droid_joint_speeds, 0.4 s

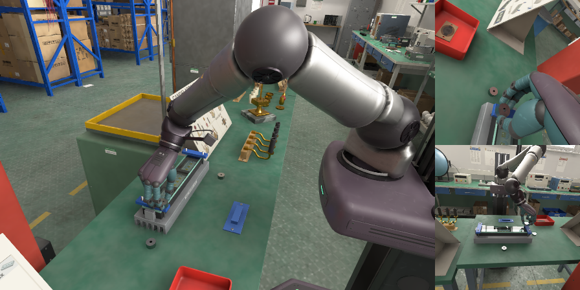R joints -41 63 -54 98 -83 -76 49, 530 135 914, 0 0 -100, 23 97 0, 17, tips 15 29 124, 24 61 126, 6 61 125, -10 42 56, -22 42 51. Torso joints 751. Base. Camera 258 587 1376, 24 -84 -49, -95 -30 4

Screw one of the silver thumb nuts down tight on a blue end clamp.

[-0.59, -0.18, -0.01, 0.52, 0.83, 1.31, 1.24, 0.98, 0.000, 0.000, 0.000, 0.000, 0.000, 0.000, 0.000, 0.000, 0.000, 0.000, 0.000, 0.000, 0.000, 0.000, 0.000, -0.001, 0.000, 0.000, 0.000]
